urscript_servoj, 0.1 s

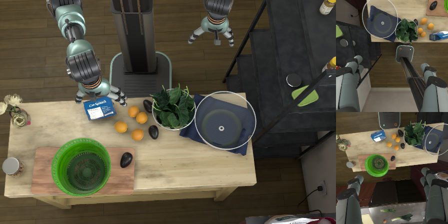R joints 114 -19 3 10 -113 -69, 624 -21 1499, 2 3 -100, 0 100 3, 126, tips 0 -73 146, 12 72 147, -12 72 147. L joints 6 146 121 -35 71 -72, 367 341 1431, -1 -1 -100, 2 -100 1, 126, tips 0 74 146, 12 -72 147, -12 -72 147. Torso joints 930. Camera 1072 193 2655, -33 0 -94, -1 100 0
servoj([1.9813, -0.3310, 0.0497, 0.1689, -1.9780, -1.1956]) # right
rq_move(0) # right
set_thumb([0.000, -0.073, 0.146]) # right
set_index([0.012, 0.072, 0.147]) # right
set_middle([-0.012, 0.072, 0.147]) # right
servoj([0.1112, 2.5522, 2.1079, -0.6136, 1.2475, -1.2535]) # left
rq_move(0) # left
set_thumb([0.000, 0.074, 0.146]) # left
set_index([0.012, -0.072, 0.147]) # left
set_middle([-0.012, -0.072, 0.147]) # left
set_torso([0.930])

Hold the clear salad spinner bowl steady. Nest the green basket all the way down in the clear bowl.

servoj([1.8634, -0.2931, 0.1876, 0.2114, -1.9265, -1.1925]) # right
rq_move(39) # right
set_thumb([0.000, -0.063, 0.146]) # right
set_index([0.012, 0.062, 0.147]) # right
set_middle([-0.012, 0.062, 0.147]) # right
servoj([0.0399, 2.5298, 2.0829, -0.5998, 1.2695, -1.1913]) # left
rq_move(40) # left
set_thumb([0.000, 0.062, 0.146]) # left
set_index([0.012, -0.060, 0.147]) # left
set_middle([-0.012, -0.060, 0.147]) # left
set_torso([0.931])
